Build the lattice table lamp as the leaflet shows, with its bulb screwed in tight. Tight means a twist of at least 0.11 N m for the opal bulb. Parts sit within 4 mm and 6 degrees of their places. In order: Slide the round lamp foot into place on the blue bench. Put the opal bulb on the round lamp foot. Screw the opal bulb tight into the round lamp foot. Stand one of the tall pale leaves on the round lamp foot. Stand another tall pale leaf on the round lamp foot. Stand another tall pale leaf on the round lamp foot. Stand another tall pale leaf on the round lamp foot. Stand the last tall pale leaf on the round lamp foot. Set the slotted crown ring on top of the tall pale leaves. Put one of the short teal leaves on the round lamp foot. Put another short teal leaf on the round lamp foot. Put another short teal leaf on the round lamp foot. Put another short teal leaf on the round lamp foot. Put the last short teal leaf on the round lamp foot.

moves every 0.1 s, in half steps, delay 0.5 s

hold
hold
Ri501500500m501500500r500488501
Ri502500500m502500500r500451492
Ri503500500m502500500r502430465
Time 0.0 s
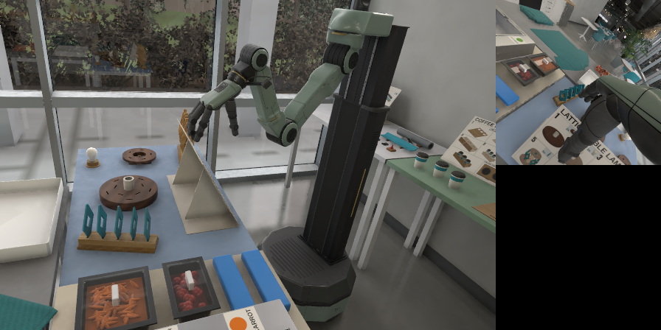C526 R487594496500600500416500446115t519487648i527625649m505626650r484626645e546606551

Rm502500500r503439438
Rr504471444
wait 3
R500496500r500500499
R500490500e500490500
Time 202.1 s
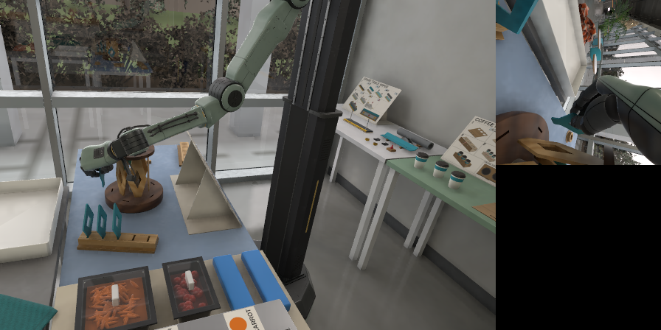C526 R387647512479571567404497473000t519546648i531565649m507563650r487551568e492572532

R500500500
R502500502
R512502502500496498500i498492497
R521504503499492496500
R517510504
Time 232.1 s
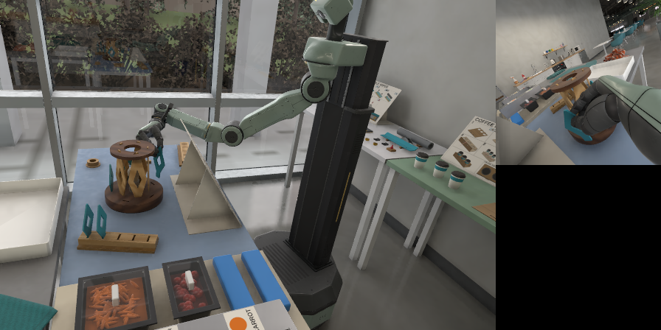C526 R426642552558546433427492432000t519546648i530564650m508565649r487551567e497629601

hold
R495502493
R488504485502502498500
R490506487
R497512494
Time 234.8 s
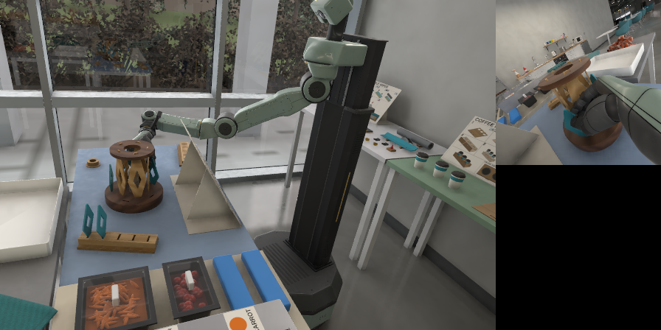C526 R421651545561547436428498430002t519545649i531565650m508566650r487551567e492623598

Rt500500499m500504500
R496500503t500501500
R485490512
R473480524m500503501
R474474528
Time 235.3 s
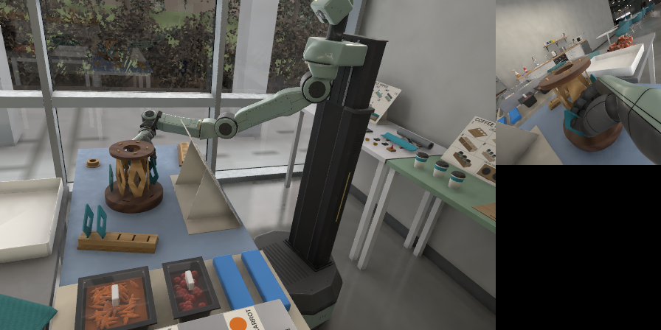C526 R422651545561547436428498430007t519542649i531568650m508569649r487551567e492623598

R483470524502500498500
R502460518503500494500
R516448516505500493500i500502500m500499501r500498505
R524448515505500493500t500499500m500498500r500499506
R530450512505500493500r500499508
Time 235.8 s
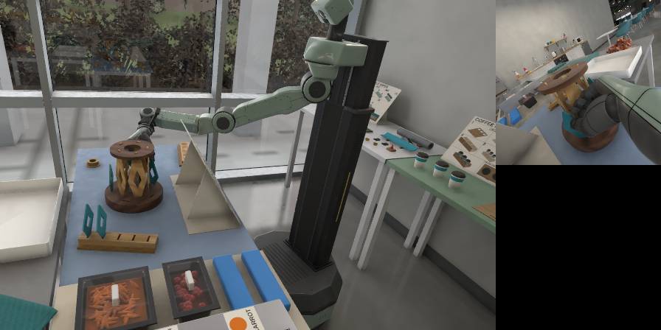C526 R418647549561547436428498430008t519543649i531568650m508571649r487551567e488615600

R535454507505502495500r500499507
R537452505506502497500
R539450503504500499500r500499504
R543448492503500504500
R546446484501502508500
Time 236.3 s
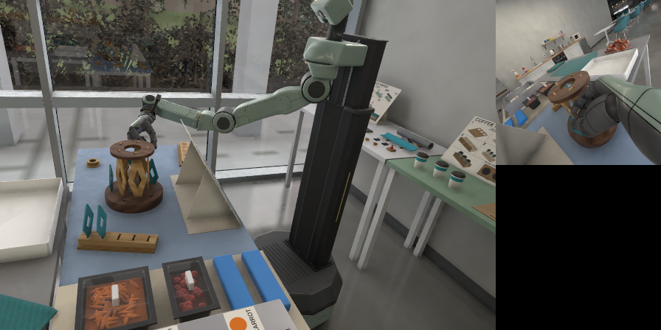C526 R422634554563546438428505431009t519542649i531570650m508571650r487550573e491620602

R549444477499500510500
R558440470498500514500
R565436461495500519500
R576442453493498519500
R588452448492496515500
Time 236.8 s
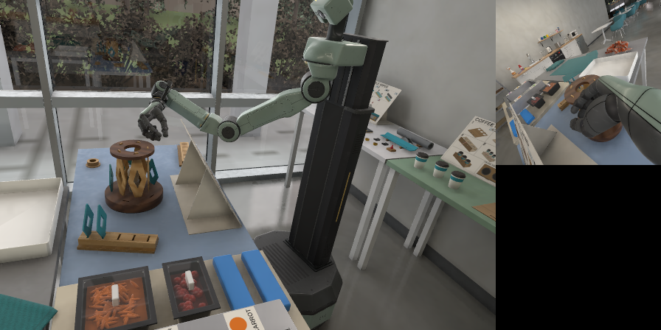C526 R432622553560550438426507433009t519542649i531570650m508570650r487549580e496628602

R597466444493496509500
R601480444494496503500
R606492445494494497500
R606500447495494493500
R606506451497496490500
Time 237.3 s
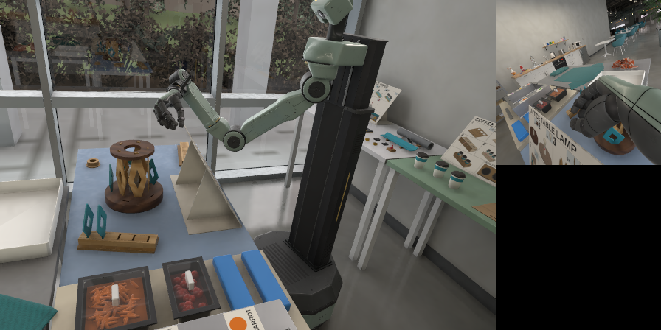C526 R453605541550558436426491434009t519542649i531570650m508570650r487549580e504639596

R609510455496496488500
R608512461496496486500
R606512465498496484500
R587512474500496484500
R562508483500496488500
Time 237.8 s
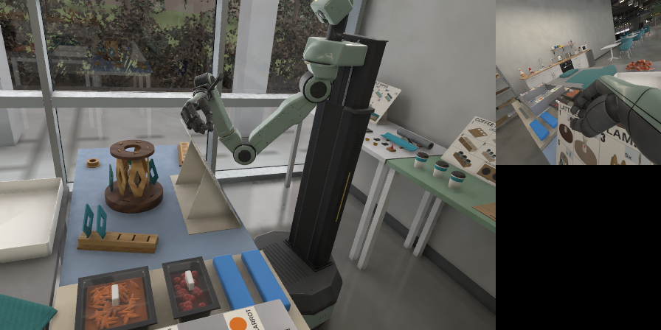C526 R482602527553555435427490432009t519542649i531570650m508570650r487549580e517650588

R533504491
R512502496
hold
hold
hold
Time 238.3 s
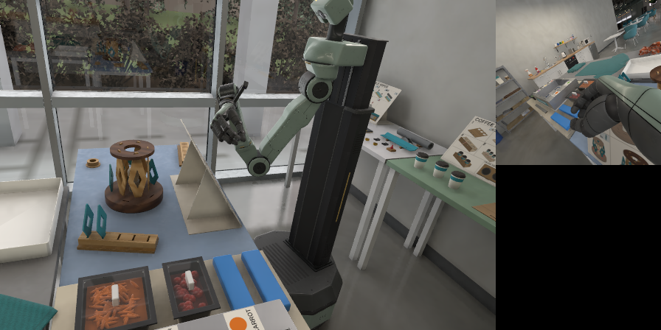C526 R507605519560548436428497431009t519542649i531570650m508570650r487549580e530658584

B500500502
B500500506
B500500512
B500500519
B500500525
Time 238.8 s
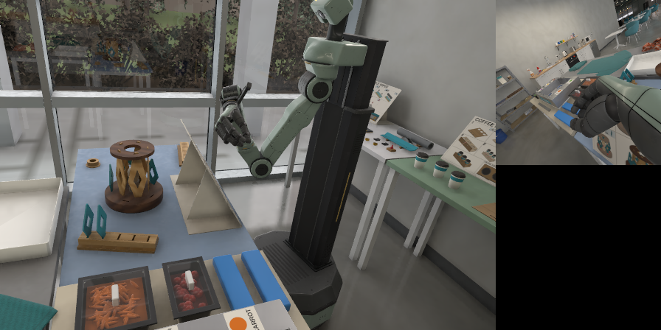C526 R510605518561547436429498430009t519542649i531570650m508570650r487549580e533660584

B500500529
B500500534
R502500498 B500500540
B500500545
B500500548
